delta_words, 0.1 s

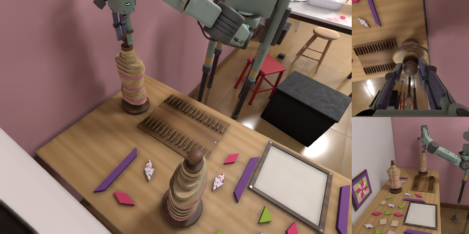R -161 348 673, 0 100 0, -69 0 72, 38. Base. Camera 695, 4 76 65, 100 -6 0

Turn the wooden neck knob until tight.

R right 0 ccw 29
